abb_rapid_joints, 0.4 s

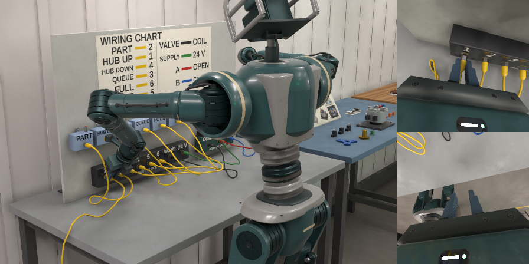R joints 95 75 -83 125 -70 108 -127, 299 -306 277, -26 0 -97, 1 -100 0, 28. L joints 89 33 -124 95 -147 48 -82, 584 170 76, 66 0 -75, 0 -100 0, 12. Torso joints 493. Base. Camera -870 1281 723, 66 -71 -26, -73 -68 -1
T_ROB_R: MoveAbsJ [95.1,74.7,-83.4,124.7,-69.9,108.1,-126.9], vmax, fine, tool0;
T_ROB_R: g_MoveTo 27.5;
T_ROB_L: MoveAbsJ [89.2,32.7,-124.3,94.9,-146.7,48.3,-82.2], vmax, fine, tool0;
T_ROB_L: g_MoveTo 12.3;
Set_torso [492.9];
Set_base [0.0,0.0,0.0];

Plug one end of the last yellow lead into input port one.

T_ROB_R: MoveAbsJ [95.1,74.5,-83.4,124.4,-70.0,108.1,-127.0], vmax, fine, tool0;
T_ROB_L: MoveAbsJ [89.1,32.1,-124.1,93.2,-146.3,47.4,-82.8], vmax, fine, tool0;
T_ROB_L: g_MoveTo 0.0;
Set_base [0.1,0.0,0.0];
